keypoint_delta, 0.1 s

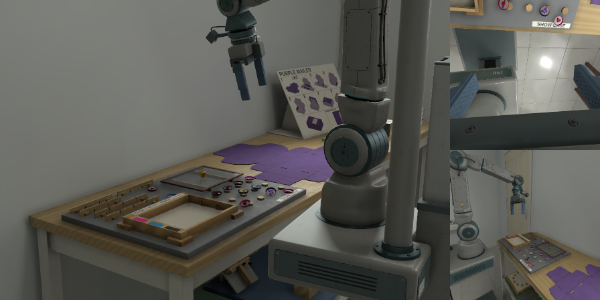R 75 231 1534, 23 97 9, 39 -18 90, 110. Base. Camera 1374, 0 25 97, 100 0 0

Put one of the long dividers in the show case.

R494504500515493537478507467 B500500500
